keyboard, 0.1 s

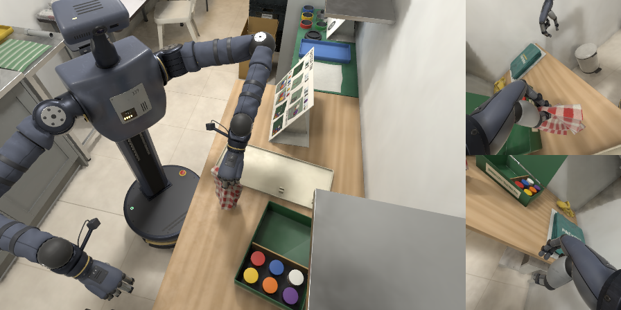R -335 867 166, 0 100 0, 92 0 -39, 36, tips 15 21 125, 24 72 126, 6 72 125, -10 40 66, -21 38 59. L -23 815 480, 0 100 0, 35 0 94, 0, tips 15 -35 125, 24 -48 125, 7 -50 125, -10 -43 56, -22 -42 51. Base. Camera 1002, 0 81 59, 100 0 0

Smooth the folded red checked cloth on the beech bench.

R> x1 L> a4 f10 s11
